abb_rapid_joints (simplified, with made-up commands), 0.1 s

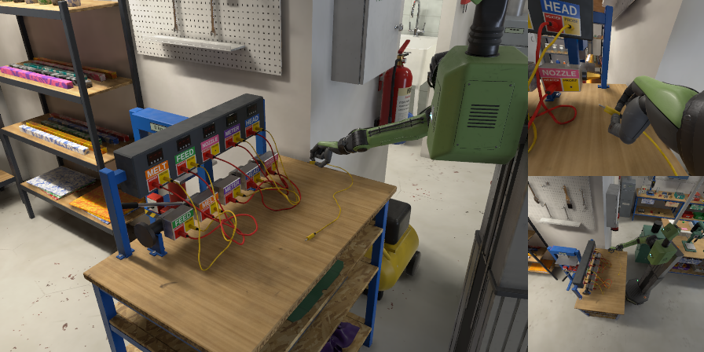R joints -15 47 83 -19 90, 470 -504 73, 51 15 -84, 63 -73 25, 0, tips 19 36 106, 18 56 108, 7 45 63, -11 44 56. Torso joints 886. Base. Camera 290 1044 855, 21 -86 -47, -97 -22 -3
MoveAbsJ [-15.2,47.3,83.0,-18.9,89.9], v10, fine, tool0;
g_MoveTo 0.0;
Set_thumb [18.6,36.0,106.2];
Set_index [18.5,56.1,108.3];
Set_middle [6.6,45.1,62.7];
Set_ring [-10.8,43.7,55.8];
Set_torso [885.9];
Set_base [0.0,0.0,0.0];

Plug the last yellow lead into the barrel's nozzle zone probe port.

MoveAbsJ [-7.6,42.4,82.8,-33.3,91.9], v600, fine, tool0;
Set_thumb [20.6,55.0,94.2];
Set_index [22.5,38.2,95.3];
Set_middle [6.6,45.0,62.8];
Set_ring [-10.8,43.7,55.9];
